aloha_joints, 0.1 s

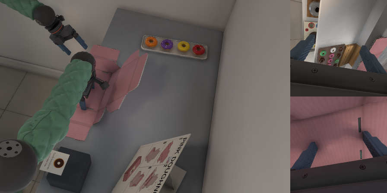R joints 84 7 -111 92 83 -68 95, 672 194 815, 1 0 -100, -13 -99 0, 99. L joints -25 56 2 124 38 -52 113, 563 476 773, 59 -11 -80, 79 -9 60, 99. Torso joints 733. Base. Camera 879 -497 1889, 2 56 -83, 99 8 8
[-0.432, 0.969, 0.033, 2.156, 0.656, -0.904, 1.978, 0.90, 1.471, 0.114, -1.942, 1.598, 1.442, -1.190, 1.659, 0.90, 0.733, 0.000, 0.000, 0.000]

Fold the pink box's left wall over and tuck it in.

[-0.382, 0.883, 0.010, 2.108, 0.613, -0.919, 2.035, 0.90, 1.460, 0.112, -1.948, 1.592, 1.438, -1.181, 1.655, 0.90, 0.733, 0.000, 0.000, 0.001]
